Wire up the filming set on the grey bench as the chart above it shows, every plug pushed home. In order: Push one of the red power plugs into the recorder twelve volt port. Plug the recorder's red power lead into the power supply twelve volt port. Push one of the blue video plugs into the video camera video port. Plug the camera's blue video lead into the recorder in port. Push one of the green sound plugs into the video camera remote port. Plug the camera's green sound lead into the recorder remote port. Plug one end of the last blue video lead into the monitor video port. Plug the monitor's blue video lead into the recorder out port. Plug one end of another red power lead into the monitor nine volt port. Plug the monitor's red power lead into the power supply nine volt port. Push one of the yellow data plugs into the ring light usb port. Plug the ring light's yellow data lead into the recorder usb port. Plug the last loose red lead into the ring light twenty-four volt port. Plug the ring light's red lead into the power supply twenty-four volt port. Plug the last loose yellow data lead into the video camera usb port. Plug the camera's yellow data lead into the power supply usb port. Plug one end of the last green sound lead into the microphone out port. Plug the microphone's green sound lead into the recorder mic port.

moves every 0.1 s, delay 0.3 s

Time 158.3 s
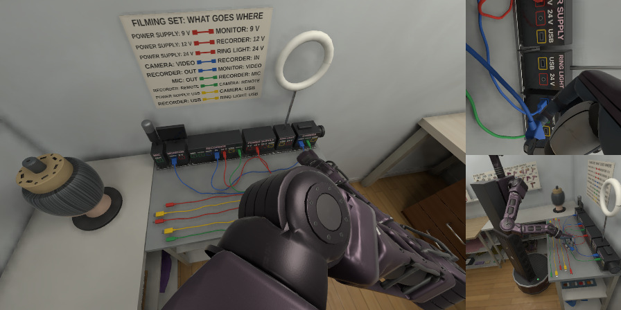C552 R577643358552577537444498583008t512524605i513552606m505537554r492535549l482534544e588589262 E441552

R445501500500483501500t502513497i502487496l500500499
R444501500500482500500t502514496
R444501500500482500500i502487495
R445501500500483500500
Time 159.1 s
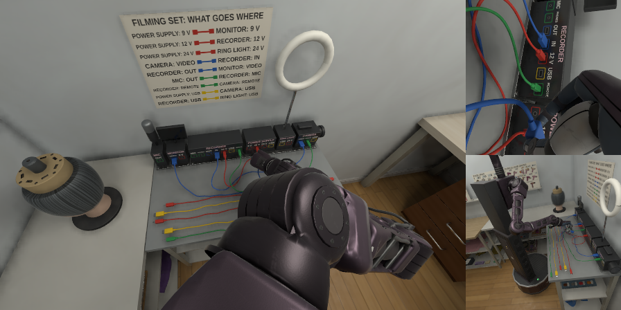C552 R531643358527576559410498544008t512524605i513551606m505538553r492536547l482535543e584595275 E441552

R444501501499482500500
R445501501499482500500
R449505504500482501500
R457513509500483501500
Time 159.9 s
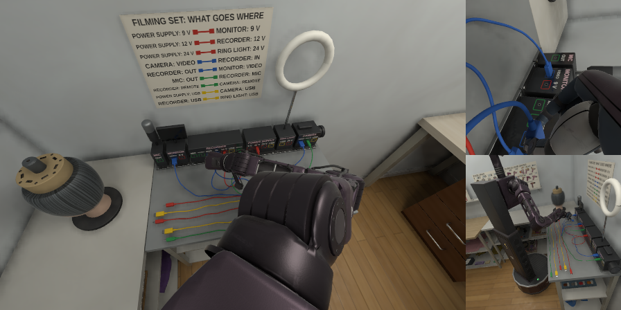C552 R486646359495576565400497495008t512524605i513551605m505538553r492536547l482535543e570597308 E441552

R499509513
R499503506
Rt501511497i501491497
Rt501507498i501494498m500500501l500500501
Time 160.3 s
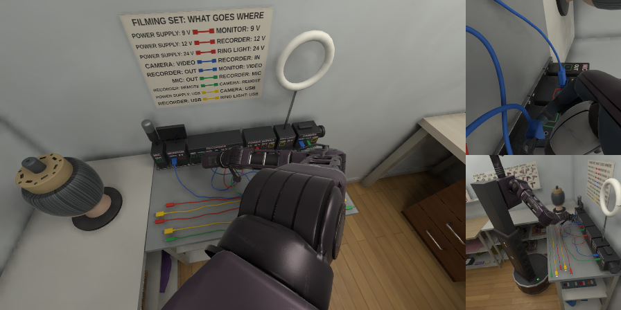C552 R481655367485576563402497480008t512524605i513551605m505538553r492536547l482535543e564592320 E441552

Rm500499502r500499501
Ri501493498r500499502l501499502
Rm500500502
R499499501500501500500
R498499504501503500500
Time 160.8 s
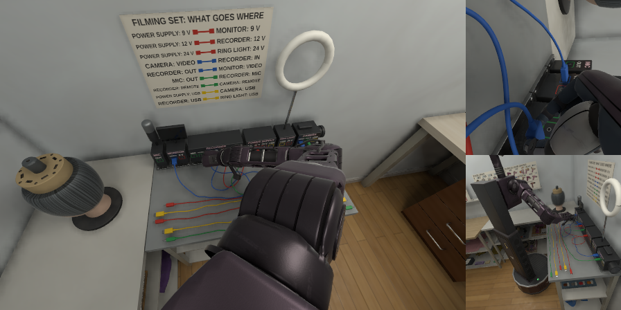C552 R481656368484576563402497479008t512524605i513552605m505537555r492535548l482535544e563591322 E441552

R498499505501504500500
R498500505
R498499504
R498499504
hold
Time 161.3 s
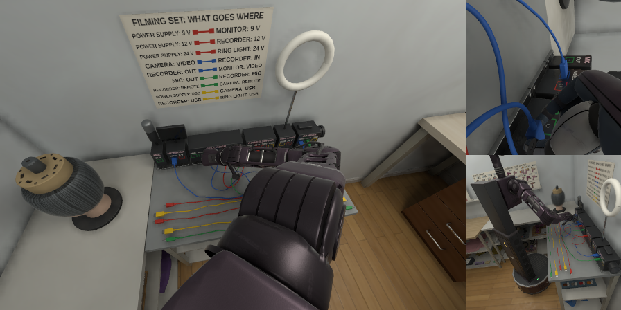C552 R480656370486576564402497482008t512524604i513552605m505537556r492535549l482534545e562593321 E441552

R499500502t500508498i501492498r500500501
Rt500509498i502491498
Rt500511497i502490497m500500499r500500499
R499499501501501499500t500512497i502488497m500500498r500501498l500501499
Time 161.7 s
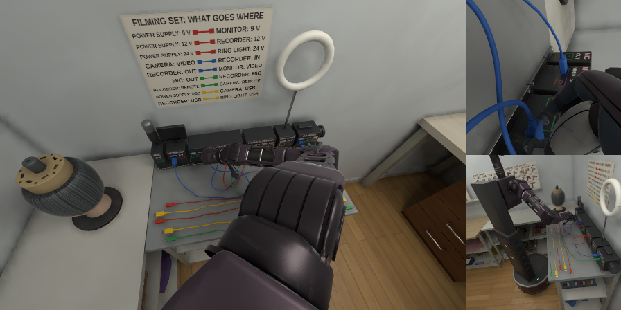C552 R480656371487576564401497483008t512524604i513552605m505537556r492535549l482534545e561592322 E441552

Rt500513497i501487496
Rt500514496i501486495m500500498l500501499
Rt501517495i502483494m500500499
R499501503t502526490i504475489
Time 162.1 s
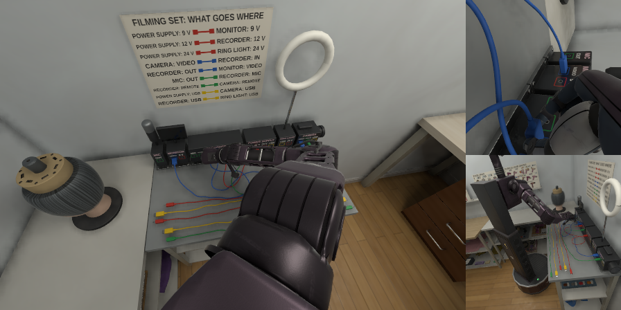C552 R480656372487576564401498484008t512524604i514552606m506538555r492535549l482534545e561593322 E441552

R499501505t503530487i506471485
R499500506t503530487r499500499
R499499507t503530487l500500499
hold
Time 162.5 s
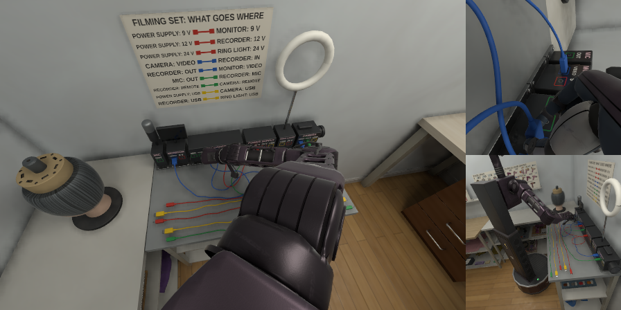C552 R480656372488576564401498484008t512524605i513551606m506538553r492536548l482535544e561593322 E441552

hold
hold
R499501505t503534483i506467481
R499501506t505540478i508462475
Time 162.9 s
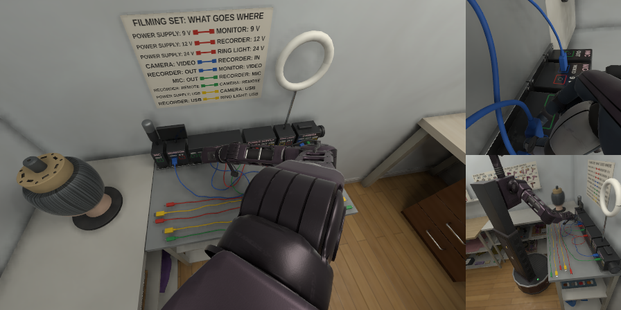C552 R480656373488576564401498484007t513525604i514551606m506538553r491536547l482535543e560592324 E441552

R499501507t505540476i508461473
R499501507
R499501508i508460472
R499500508t504537479
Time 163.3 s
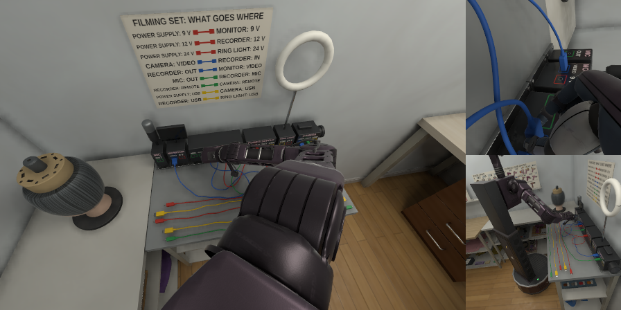C552 R480656373488576564401498484006t513525604i514551606m506538553r491536547l482535543e560592324 E441552

R499500508t503535480i509457470
R498500509
R498500510t501533481i509455469
R498500509
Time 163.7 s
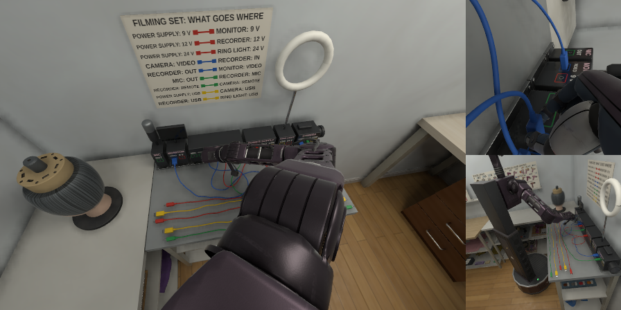C552 R480656374488576564401498484004t515530603i513555606m506538553r491536547l482535543e560592325 E441552

R498500508501500500500
R498500508t503535478i509457473
hold
hold
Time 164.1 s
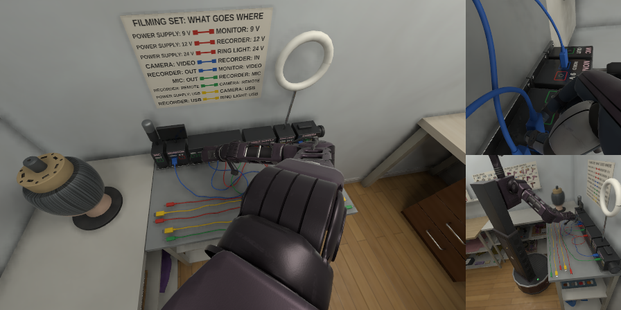C552 R480656375488576564401498484004t516530603i513555605m506538553r491536547l482535543e559591326 E441552

hold
R498500503t500529485i507461480
R499500499t499520492i504471489
Rt499507498i501490498
